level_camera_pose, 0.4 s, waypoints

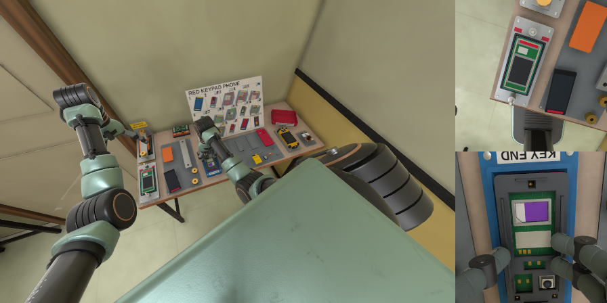R -97 689 439, 0 100 0, -94 0 -34, 35, tips 0 -27 145, 12 25 147, -12 25 147. L -400 490 347, 0 100 0, 82 0 57, 126, tips 0 75 145, 12 -74 147, -12 -74 147. Base. Head -35 55. Camera 735, 0 82 57, 100 0 0
R476672360500600500406500466035t500500500i500500500m500500500 L400623337500600500582500557126t500500500i500500500m500500500 B500500500 E500500

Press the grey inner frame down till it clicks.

R476669359500600500406500466042t500499500i500506501m500506501 E501500
